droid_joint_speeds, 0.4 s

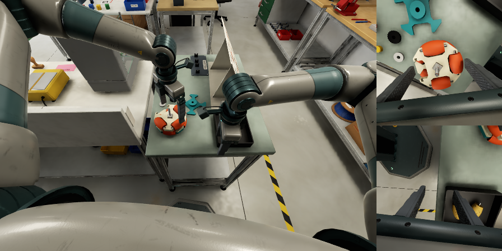R joints 84 27 -92 135 -97 91 13, 395 -73 88, 0 0 -100, 100 10 0, 69. L joints 105 33 -115 119 -87 69 39, 516 138 102, 0 0 -100, -68 -73 0, 124. Torso joints 757. Base. Head 8 56. Camera 125 10 590, 55 8 -83, 15 -99 0

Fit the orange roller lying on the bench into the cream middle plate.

[0.00, 0.00, 0.00, 0.01, 0.00, 0.00, 0.00, 0.46, -0.10, -0.06, 0.06, -0.70, 0.15, 0.09, -1.25, 0.43, -0.002, 0.000, 0.000, 0.000, 0.00, 0.00]
